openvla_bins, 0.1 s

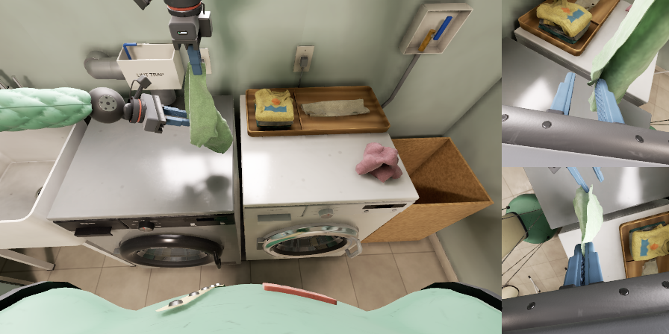R -123 -229 547, 0 56 83, 0 -83 56, 2. L -202 -149 726, 79 2 62, 38 77 -51, 29. Base. Head 0 56. Camera 722, 0 -55 -83

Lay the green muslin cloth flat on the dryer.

128 128 128 128 128 128 12 129 128 129 128 128 128 68 128 128 128 128 128
